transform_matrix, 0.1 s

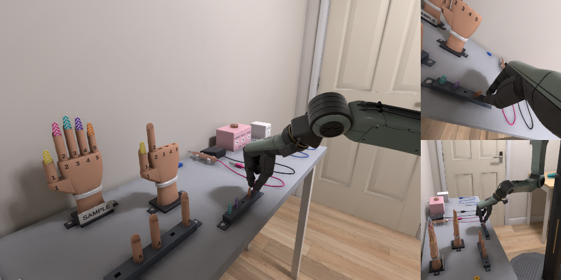R 318 389 49, 13 6 -99, 90 41 14, 0, tips 19 46 149, 22 64 151, 8 53 90, -13 48 80. Base. Camera -157 622 349, 92 -21 -32, -23 -97 -2
matrix: -0.417 0.900 0.127 0.318 0.909 0.412 0.061 0.389 0.003 0.141 -0.990 0.049; gripper: 0.000; thumb: 0.019 0.046 0.149; index: 0.022 0.064 0.151; middle: 0.008 0.053 0.090; ring: -0.013 0.048 0.080
base: 0.000 0.000 0.000

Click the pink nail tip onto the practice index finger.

matrix: -0.417 0.900 0.127 0.318 0.909 0.413 0.061 0.389 0.002 0.141 -0.990 0.050; thumb: 0.021 0.053 0.146; index: 0.024 0.057 0.148; middle: 0.008 0.053 0.087; ring: -0.013 0.048 0.078
